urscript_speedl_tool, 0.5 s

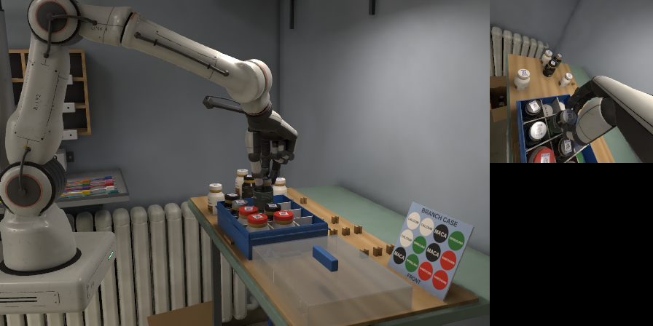R 46 291 1172, -1 100 2, 44 -1 90, 33, tips 21 39 176, 34 94 178, 9 92 178, -14 61 80, -31 59 73. Base. Camera 446, 0 21 98, 100 1 0

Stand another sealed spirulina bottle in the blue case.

speedl(in_tool([-0.001, -0.002, 0.097, 0.00, 0.00, 0.00]), a=5)
rq_move(221)
set_thumb([0.000, 0.000, 0.000])
set_index([0.000, 0.000, 0.000])
set_middle([0.000, 0.000, 0.000])
set_ring([0.000, 0.000, 0.000])
set_little([0.000, 0.000, 0.000])
set_base([0.000, 0.000, 0.000])
